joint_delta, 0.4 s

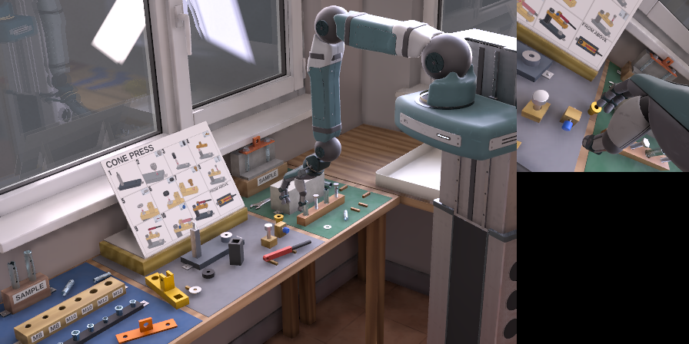R joints 73 77 106 -41 11, 221 -457 106, 12 0 -99, 14 -99 2, 52, tips 15 13 124, 24 80 125, 6 80 125. Torso joints 882. Base. Camera 1250 1266 1070, -43 -81 -39, -87 49 -5

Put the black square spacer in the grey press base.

R392500466539441501t500500500i500500500m500500500 B500500500
